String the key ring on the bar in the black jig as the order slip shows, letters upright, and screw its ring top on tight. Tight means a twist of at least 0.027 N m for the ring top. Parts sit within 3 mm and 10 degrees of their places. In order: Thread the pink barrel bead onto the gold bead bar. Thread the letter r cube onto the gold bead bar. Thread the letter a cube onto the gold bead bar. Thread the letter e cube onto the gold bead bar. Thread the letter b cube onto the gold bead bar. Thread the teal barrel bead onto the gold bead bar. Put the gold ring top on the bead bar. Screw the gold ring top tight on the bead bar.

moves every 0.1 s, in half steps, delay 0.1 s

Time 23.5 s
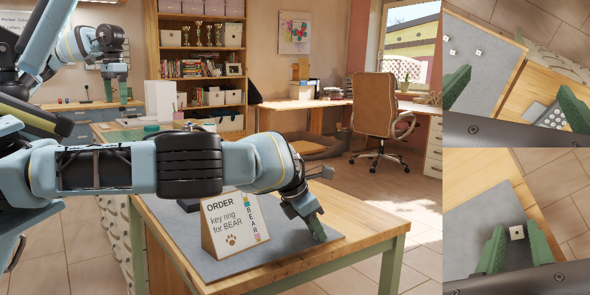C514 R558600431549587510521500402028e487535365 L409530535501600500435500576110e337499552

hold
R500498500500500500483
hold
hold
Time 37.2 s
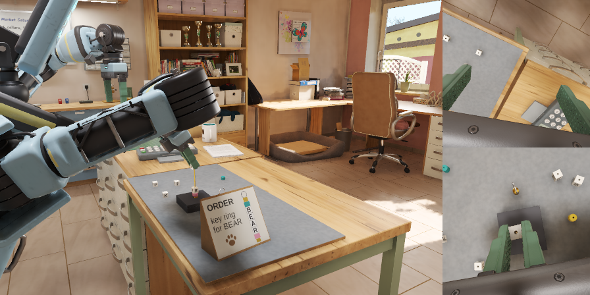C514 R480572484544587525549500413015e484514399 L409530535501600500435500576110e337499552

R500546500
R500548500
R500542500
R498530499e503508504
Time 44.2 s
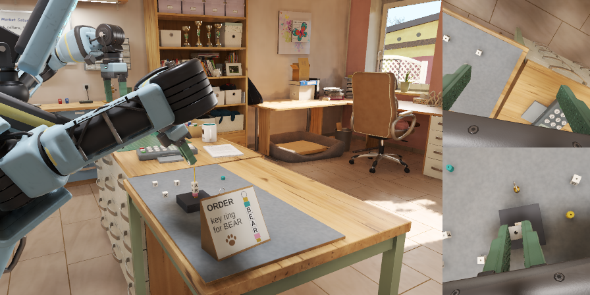C514 R478567483543587525550501413015e483511398 L409530535501600500435500576110e337499552

R505508503
R502510501
R500510500
R498510499
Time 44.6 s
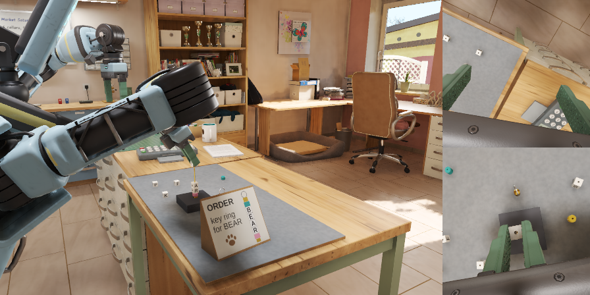C514 R480569484543587525550500413015e483512398 L409530535501600500435500576110e337499552

R498508499
R500506500
hold
R500502500
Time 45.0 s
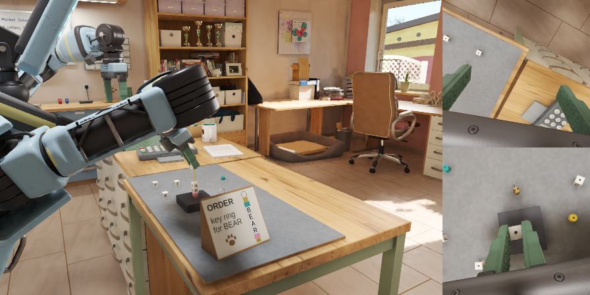C514 R480571484543587525550500413015e484513399 L409530535501600500435500576110e337499552

hold
hold
R500510500
R500522500
R500536500
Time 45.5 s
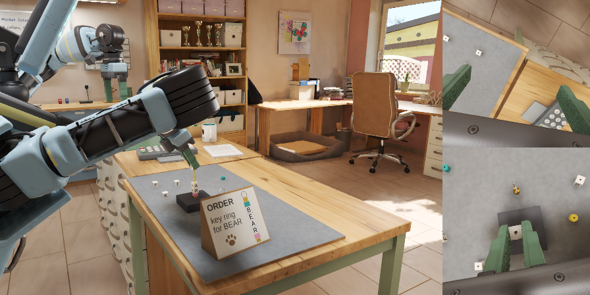C514 R480572484543587525550500413015e484514399 L409530535501600500435500576110e337499552

R500544500
R500536500e503512508
R500522500e500502504
R500510500
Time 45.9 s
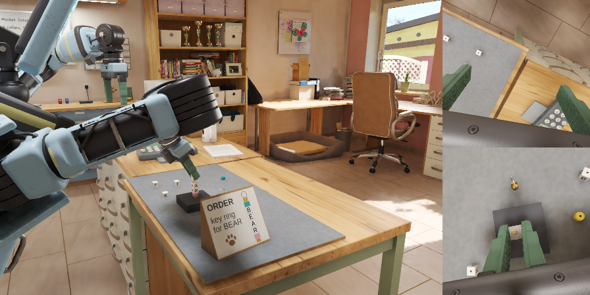C514 R480580484543587525550500413015e485517400 L409530535501600500435500576110e337499552

R498506499499500502513
hold
R500500500500500500500
hold
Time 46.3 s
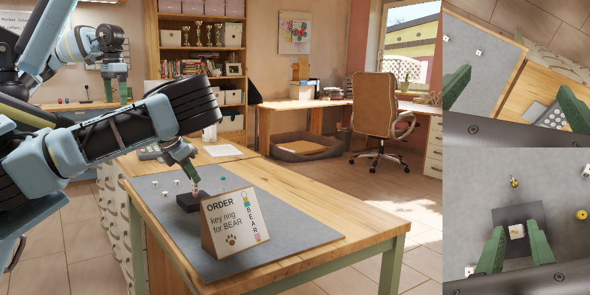C514 R480581484543587525550500413028e485517401 L409530535501600500435500576110e337499552

hold
hold
R492494494
R482488487
R480484477500504500500
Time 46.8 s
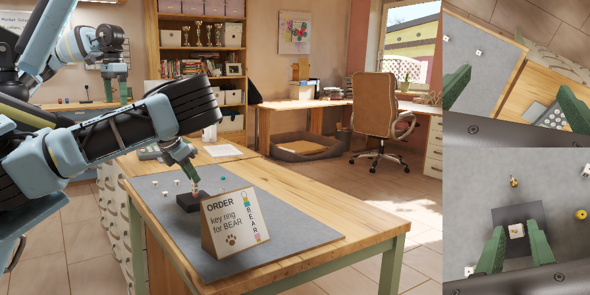C514 R479581483543587525550500413028e485517400 L409530535501600500435500576110e337499552

R486486464500508500500
R511498450498516499500
R537510436498526499500
R561518429500532500500
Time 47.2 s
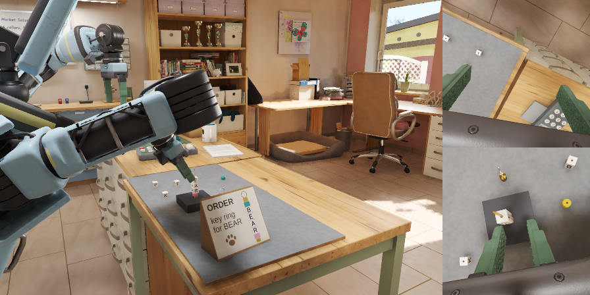C514 R478579474545587521542500409028e486516393 L409530535501600500435500576110e337499552

R575522432500534500500e506518445
R588520451500536500500e504516464
R594516474500536500500e503514488
R598520494498536499500e505514513
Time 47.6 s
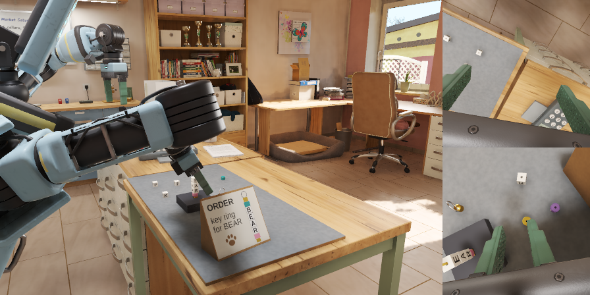C514 R493583462549587510520500402028e487519384 L409530535501600500435500576110e337499552

R594520507499534497500
R572530512501526498500
R545536513500516500500
R521536508500508500500
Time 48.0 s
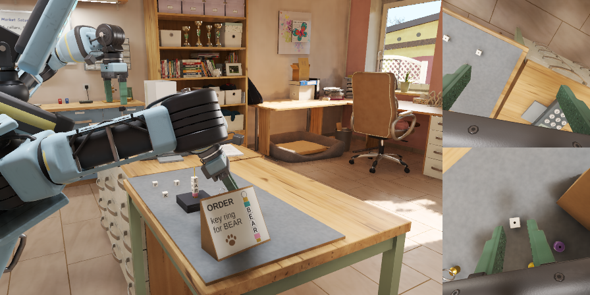C514 R513589463550587497495500400028e488524390 L409530535501600500435500576110e337499552

R505530504
R499518502
hold
hold
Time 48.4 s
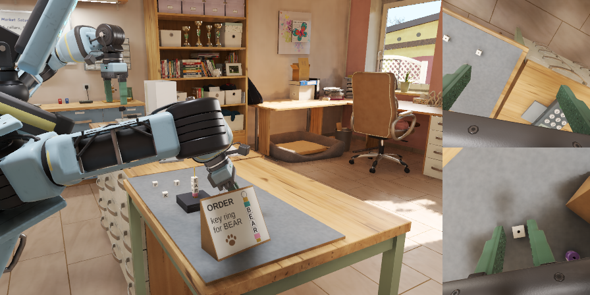C514 R515594463550587496492500400028e489526391 L409530535501600500435500576110e337499552

hold
R500510500
R500522500500502500500
R501528498500504500500
R501524498501504498500
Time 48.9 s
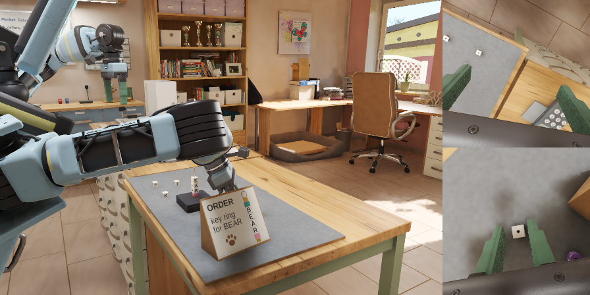C514 R515597463550587496492500400028e489528392 L409530535501600500435500576110e337499552

R501514498
R500506500500502500500
hold
R500500500500500500483
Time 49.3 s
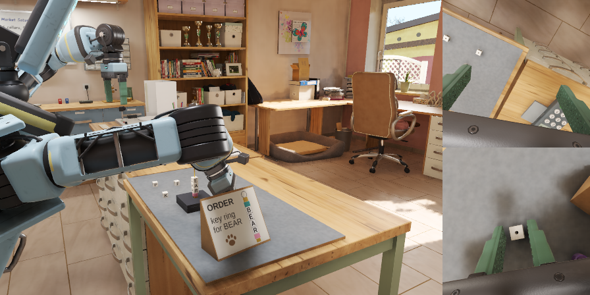C514 R515600463550586495490500401028e489529393 L409530535501600500435500576110e337499552

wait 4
R500500500500500500494
hold
hold
R500488500
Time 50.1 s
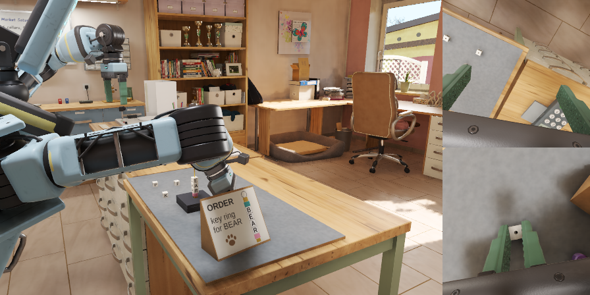C514 R515600463550586495490500401015e489529393 L409530535501600500435500576110e337499552

R497470501e496482498
R485448508500492500500e494470495
R468434516499482502500e491462496
R450426525499474502500
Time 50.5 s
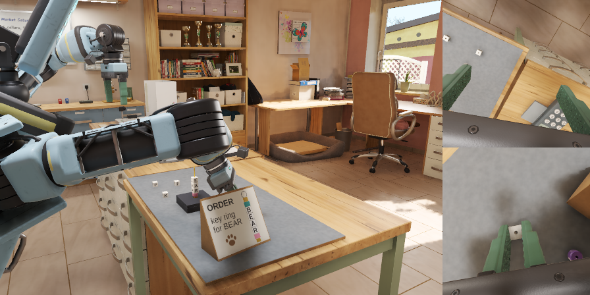C514 R513592464550586497494500400015e488524391 L409530535501600500435500576110e337499552

R437428534500466500500
R428434539500462500500
R424440539500462500500
R418448541499464502500
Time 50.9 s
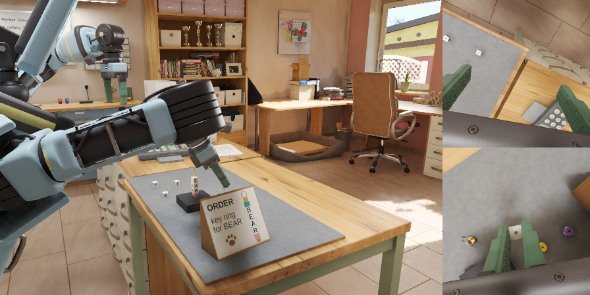C514 R501578470550586508516500401015e486518391 L409530535501600500435500576110e337499552

R417454542499464502500e484464524
R424466539500468500500e486470524
R433474532500472500500
R455488520499480502500
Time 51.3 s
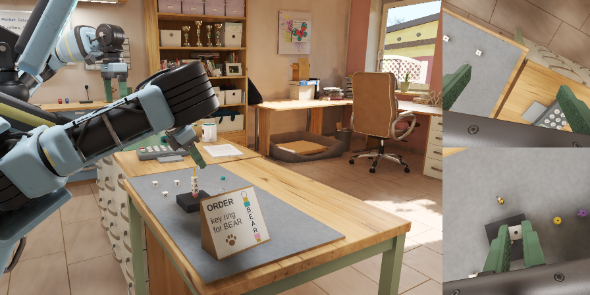C514 R483568479546586520541500409015e483511396 L409530535501600500435500576110e337499552

R479498512500490500500
R491502505
hold
hold
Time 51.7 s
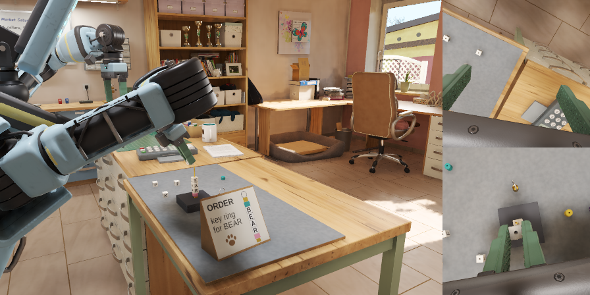C514 R477567482544587524549499413015e483510399 L409530535501600500435500576110e337499552

hold
R509502504
R516504508
R516506508
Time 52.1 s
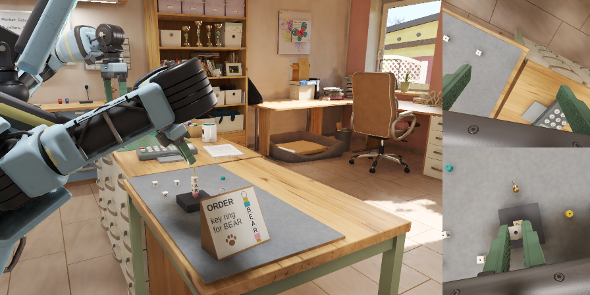C514 R478567483544587524549500413015e483511399 L409530535501600500435500576110e337499552

R511506505
R505508503
R502510501
R500510500
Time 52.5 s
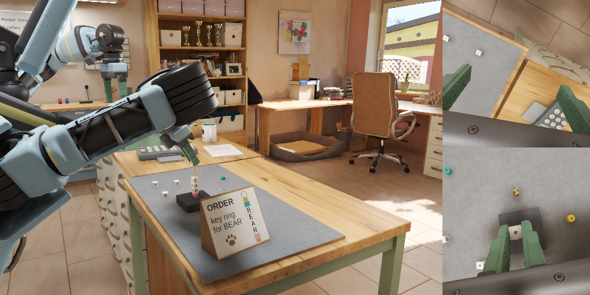C514 R480569484544587524549500413015e483512399 L409530535501600500435500576110e337499552

R498510499
R500508500
R500506500
R500506500
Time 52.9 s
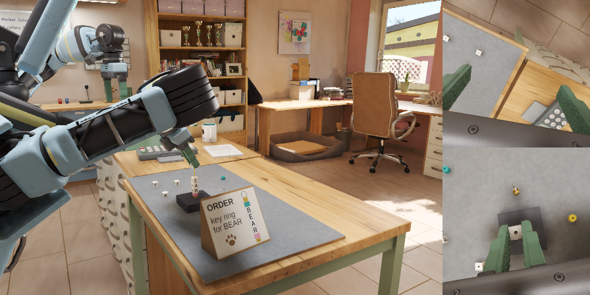C514 R480570484544586525549500413015e483513399 L409530535501600500435500576110e337499552

hold
hold
R500500500499500502500
R500496500
R502494501
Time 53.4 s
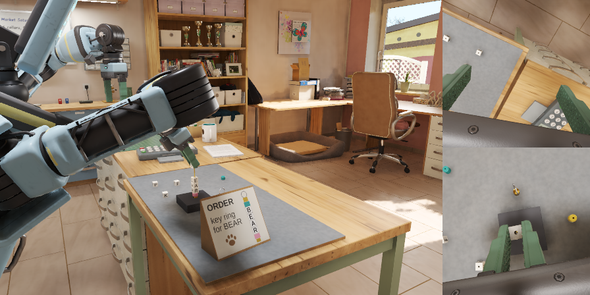C514 R480570484544587524549500413015e483513399 L409530535501600500435500576110e337499552

hold
R500500500
R500504500
R500508500
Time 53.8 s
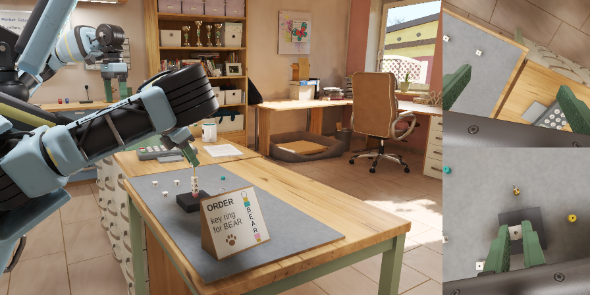C514 R480570484544587524549500413015e483513399 L409530535501600500435500576110e337499552

R500508500
hold
hold
R501500498
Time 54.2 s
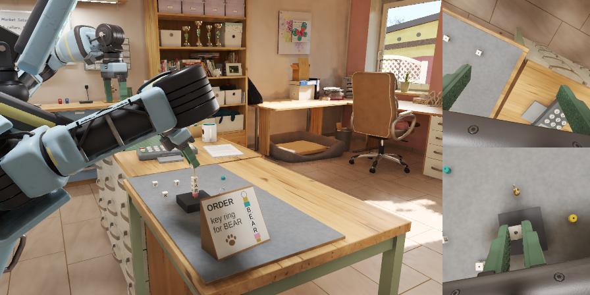C514 R480570484544586525549500413015e484513399 L409530535501600500435500576110e337499552

R501496498
R500494500
R500494500500504500500
R500500500
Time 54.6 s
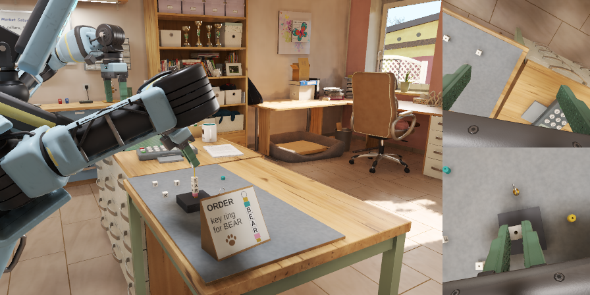C514 R480569484544587524548500412015e483513399 L409530535501600500435500576110e337499552

R500506500500502500500e496494503
R500508500
R500506500
hold
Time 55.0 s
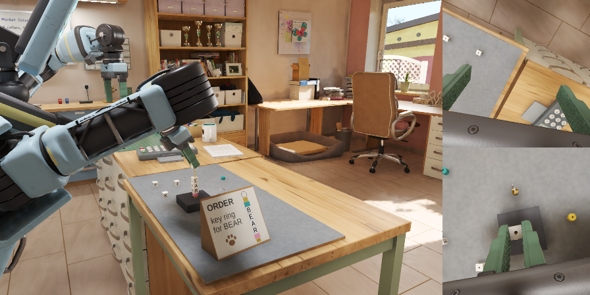C514 R480571484544587523547500412015e483512400 L409530535501600500435500576110e337499552

hold
hold
R500514500
R500526500500498500500
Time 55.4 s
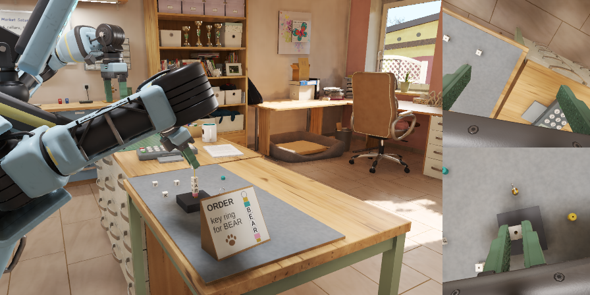C514 R480571484544587523547500412015e483512400 L409530535501600500435500576110e337499552

R500530500500496500500
R498524499500496500500
R498516499
R500508500500500500513
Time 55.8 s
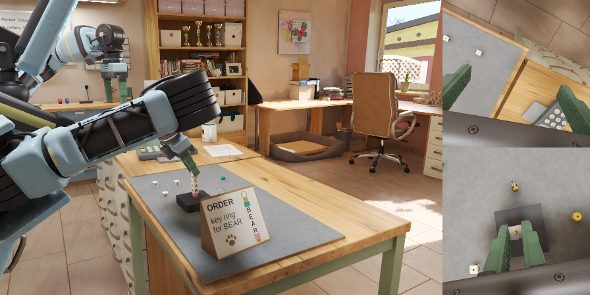C514 R480577484544587524549500413015e484515400 L409530535501600500435500576110e337499552

hold
hold
hold
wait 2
R492492494
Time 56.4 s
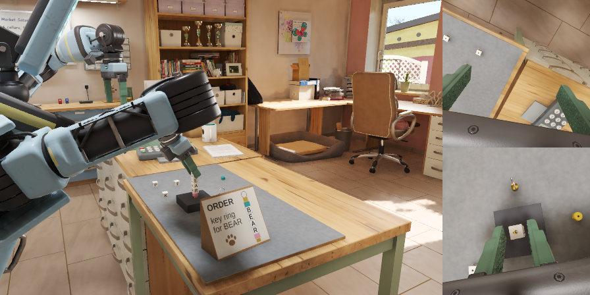C514 R480577484544587524549500413028e484516400 L409530535501600500435500576110e337499552

R483486490
R480482490
R488482497500498500500
R515482516500496500500
